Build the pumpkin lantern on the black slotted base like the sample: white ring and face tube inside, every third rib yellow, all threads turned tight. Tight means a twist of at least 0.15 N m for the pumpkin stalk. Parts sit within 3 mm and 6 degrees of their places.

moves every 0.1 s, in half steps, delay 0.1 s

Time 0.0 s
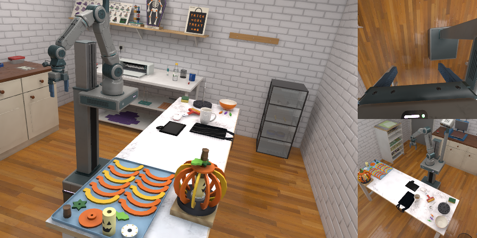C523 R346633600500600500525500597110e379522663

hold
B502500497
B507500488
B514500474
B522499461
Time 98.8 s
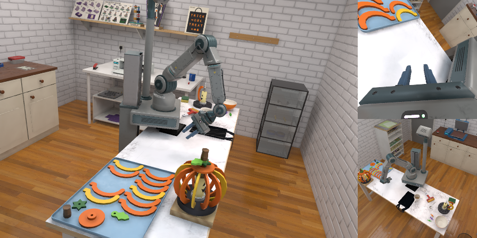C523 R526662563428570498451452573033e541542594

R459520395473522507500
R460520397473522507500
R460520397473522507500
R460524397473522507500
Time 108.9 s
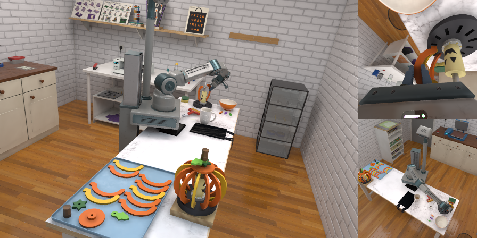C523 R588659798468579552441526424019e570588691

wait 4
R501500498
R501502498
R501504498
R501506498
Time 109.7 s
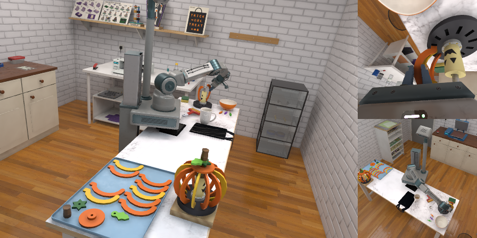C523 R588659798468579552441526424019e570588690

R501508498
R501508498
R500508500
R498510499
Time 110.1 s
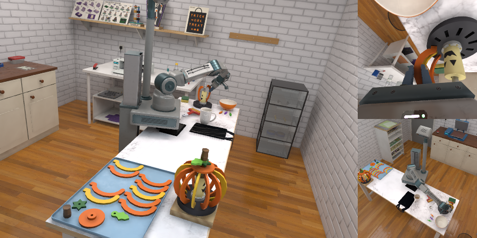C523 R588660797468579552441526424019e570589690

R498510499
R500510500
R500508500
R500508500
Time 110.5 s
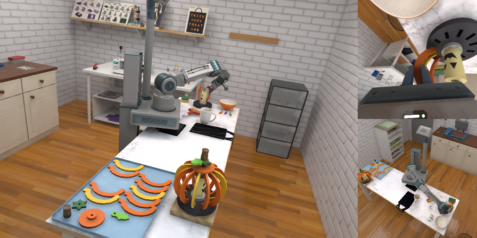C523 R588662797468579552441526424019e571590691

R501508498
R501510498
R500510500
R500508500
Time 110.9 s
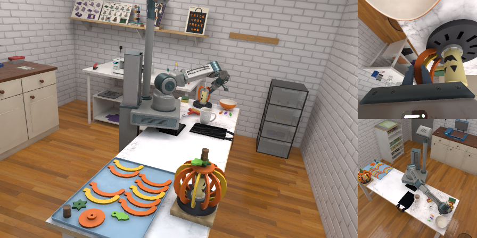C523 R588664797468579552440526424019e571591691

R500508500
hold
R500500500
hold
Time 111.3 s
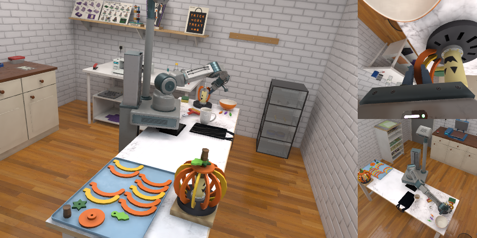C523 R588665797468579552440526424019e571592691

hold
hold
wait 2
R500500500500498500514
hold
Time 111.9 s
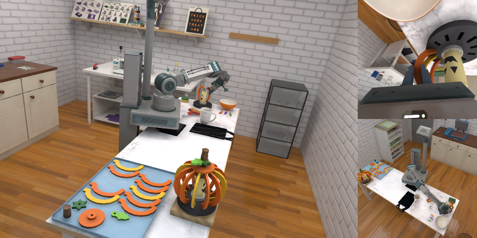C523 R588665797468579552440526424019e571591691

hold
R498500499
R501498498
R515488490
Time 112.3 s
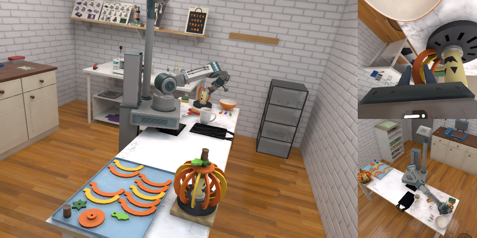C523 R588665797467579552441526423033e571592691

R527478478
R526476453498502499500
R516480428498504501500
R506482406497508503500
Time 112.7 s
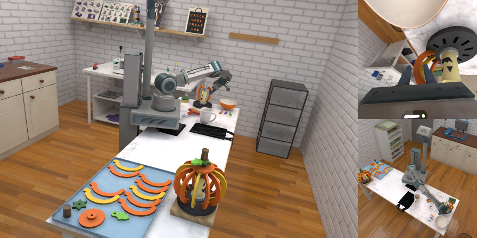C523 R592662793468579551441526424033e573589687

R499484394496512505500
R494486390495516505500
R492488390492518506500
R489488391489522509500
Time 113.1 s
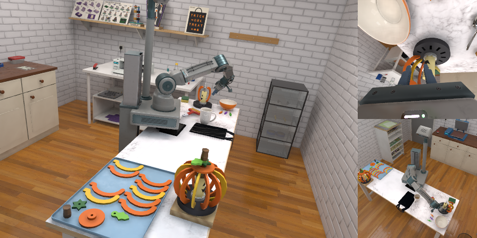C523 R593658771470580552433522429033e576574667

R489488391489526511500
R487488390489528511500
R488490389489528511500
R488490389489526511500
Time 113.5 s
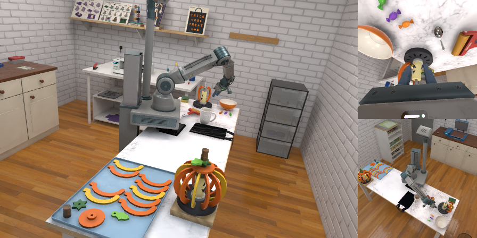C523 R591655747475582551420512441033e573560649

R487490390489526511500
R485490390489528511500
R485492390489528511500
R485492390489528511500
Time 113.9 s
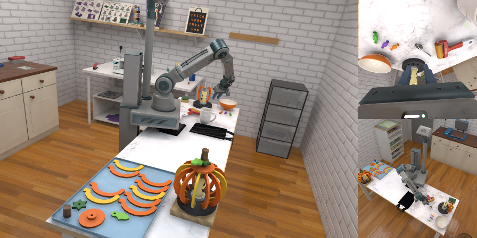C523 R588653723479584549409501459033e565549634

R485494390489528511500
R483496391489528511500
R483496391489526511500
R483498389489526511500
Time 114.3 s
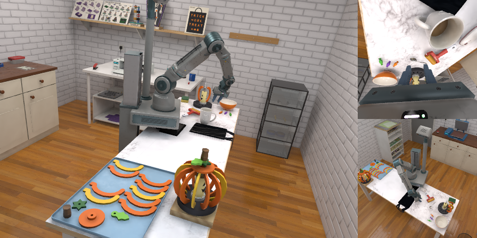C523 R585652699482587547402491480033e554540622

R481500389489528511500e445468474
R481502391489528511500
R479502390489528511500
R477504390489528511500
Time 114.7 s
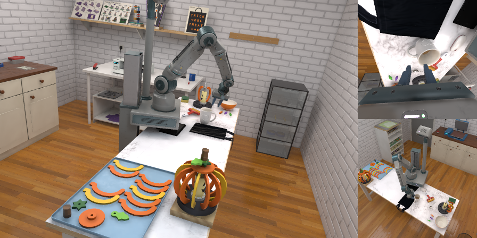C523 R581652675485589543402482502033e542533616

R477504390489528509500
R475506391489528509500
R470506392489528511500
R468508391487528511500
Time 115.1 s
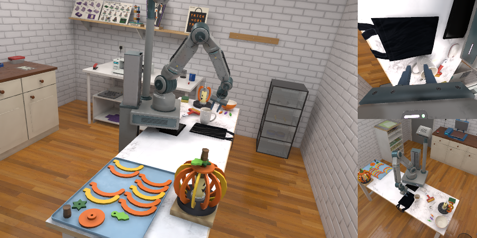C523 R576653651487591539406476525033e532529611

R468508393487528511500
R463510394489528511500
R461510394489528511500
R459510395489528511500
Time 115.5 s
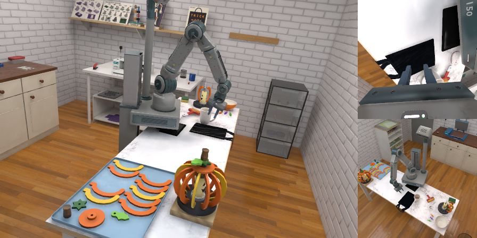C523 R569654628487593534416472546033e526527609

R458510397489528511500
R454512398487528511500
R452514399487528511500
R449512400489528511500
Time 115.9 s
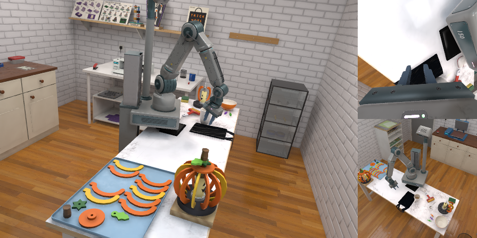C523 R560657605486595529430470565033e522528605

R447512400489528511500
R447514402489528511500
R444514403489528511500
R444514403487528511500
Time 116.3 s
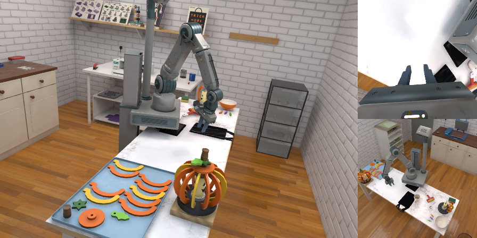C523 R549660583484596524449471581033e520530599

R442514405487528511500
R441514407489528511500
R439514406489528511500
R439514406489528511500
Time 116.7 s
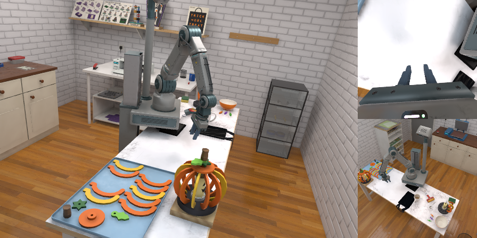C523 R537663563481596520469475592033e519533592

R439514408489526511500
R439514408487528511500
R439514408487528509500
R439516408489528509500
